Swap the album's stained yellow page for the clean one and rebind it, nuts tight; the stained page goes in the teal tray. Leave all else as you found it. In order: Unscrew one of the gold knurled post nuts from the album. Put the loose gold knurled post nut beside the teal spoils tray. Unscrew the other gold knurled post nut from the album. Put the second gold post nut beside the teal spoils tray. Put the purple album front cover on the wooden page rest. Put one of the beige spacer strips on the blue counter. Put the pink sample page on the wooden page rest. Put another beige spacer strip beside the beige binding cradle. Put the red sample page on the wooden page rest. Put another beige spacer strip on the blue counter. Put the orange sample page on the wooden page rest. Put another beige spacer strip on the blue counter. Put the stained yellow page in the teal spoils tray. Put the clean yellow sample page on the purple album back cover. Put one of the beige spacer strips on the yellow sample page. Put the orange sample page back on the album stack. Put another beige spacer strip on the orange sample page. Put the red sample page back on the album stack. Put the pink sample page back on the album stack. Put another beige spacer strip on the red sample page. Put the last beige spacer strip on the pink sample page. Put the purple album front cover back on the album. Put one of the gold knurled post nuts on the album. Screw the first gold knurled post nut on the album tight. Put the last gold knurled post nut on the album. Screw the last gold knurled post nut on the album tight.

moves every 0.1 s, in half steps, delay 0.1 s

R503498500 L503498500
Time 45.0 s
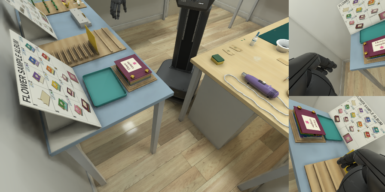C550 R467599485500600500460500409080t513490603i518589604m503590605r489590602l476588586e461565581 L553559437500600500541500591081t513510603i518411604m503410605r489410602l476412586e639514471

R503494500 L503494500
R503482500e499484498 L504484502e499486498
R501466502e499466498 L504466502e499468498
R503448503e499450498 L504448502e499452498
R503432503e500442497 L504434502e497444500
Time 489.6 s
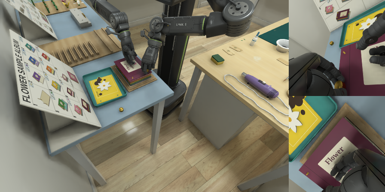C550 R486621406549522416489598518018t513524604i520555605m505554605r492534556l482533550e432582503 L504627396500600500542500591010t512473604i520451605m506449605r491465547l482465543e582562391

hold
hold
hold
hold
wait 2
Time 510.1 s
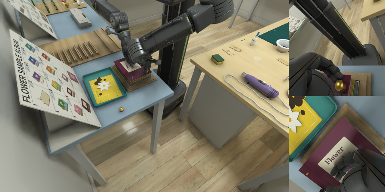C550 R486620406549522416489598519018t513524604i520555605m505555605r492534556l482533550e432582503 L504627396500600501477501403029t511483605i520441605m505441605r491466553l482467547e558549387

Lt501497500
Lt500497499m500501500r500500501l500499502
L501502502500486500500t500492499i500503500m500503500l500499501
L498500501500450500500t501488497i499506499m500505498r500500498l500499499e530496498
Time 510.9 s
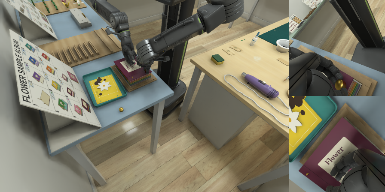C550 R486621406549522416489598519018t513524604i520555605m505555605r492534556l482533550e432582503 L504627396501600500529499404014t514473603i519445604m505447604r492466553l483467547e570548387

L501498504501374502500t500496500i500500501m500501501r500500498l500500498e599498518
L503498503500374503500t500495499i500501500m500502500r500499498e599506523
L501498504500388503500t501492498i500503499m500504499l500499499
L498498504501424504500t501491498i500503500m500504499
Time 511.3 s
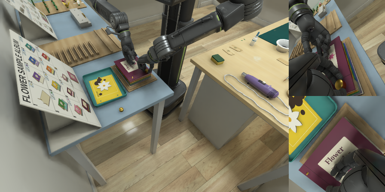C550 R486620406549522416489598519018t513524604i520555605m505555605r492534556l482533550e432582503 L504627396502600499579498438013t512473603i519446604m505447604r492466551l482467546e582547389

Lt502491498i500503500m500505499r500499499
Rm500507501 Lt503489497i500503499m500506498
Lt504486496i499504499m499506498
L500500506500498500500t504485495i499505499m499507498l500500499
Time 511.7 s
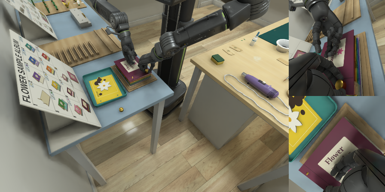C550 R486621406549522416489598519018t513524604i520555605m505555605r492534556l482533550e432582503 L504627396500600500591500459011t511472604i520448604m506449604r492465550l482466545e588547391

L500502506500506500500t504484495i499505499r500499499
Rm500507500 L500502506500526500500t505482493i499506498m500507497
L500502506500544500500t505481493i499507498m500508497r500499499l500499499
L500502503500556500500t505480492i499508497m500509496r500500499
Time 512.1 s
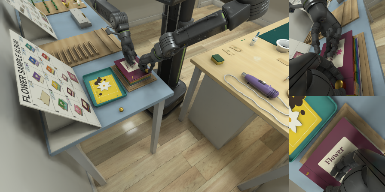C550 R486621406549522416489598519017t513524604i520555605m505554605r492534556l482533550e432582503 L504627396500600500589500454010t511472604i519448604m505450605r492464549l482466544e588548391

L500502503500562500500t504479492r500500499
L500502503500564500500l500500499
Rm501508502 L501500504500566500500
L500500506501566502500
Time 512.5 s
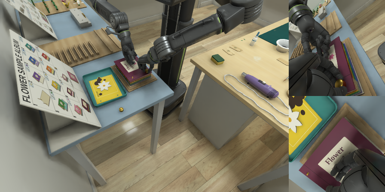C550 R486620406549522416489598519017t513524604i520555605m505553604r492534556l482533550e432582503 L504627396500600500569500428009t515471604i519448604m505451604r492464548l482465543e583550390

Rm501509502 L500500506501566502500t498481492i499509497r499500499e450504490
L501500504500566500500
L501500504500564500500
L501500504500566500500t495480491m500505497e441498492
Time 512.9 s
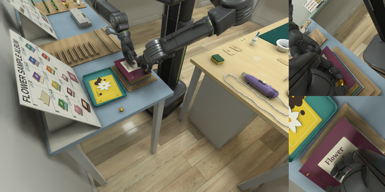C550 R486621406549522416489598519018t513524604i520555605m505555606r492534556l482533550e432582503 L504628396500600500541500409008t518471604i519447604m504453604r491464547l481465543e576551388

Rm501508500 L502500506500566500500t493480492
L504500505500566500500t491481492m501503498
Rm500508500 L503500503500566500500
L504500505500566500500t488482492e442492500
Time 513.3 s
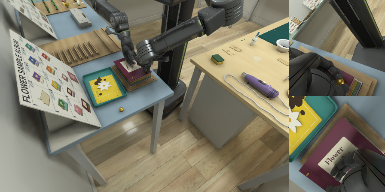C550 R486621406549522416489598519017t513524604i520555605m505554605r492534556l482533550e432583503 L503627395499600500507500400007t519470603i519446605m504454604r491464547l481465543e568551387

L505500503499558498500t495488495i500506498m500501499e439484499
L505500503499542498500t502498499i500502500m500499500
R500508503497500500500m501509502 Lt503500500i500499500m500498501
Rm501510502 Lt502501500m500496501
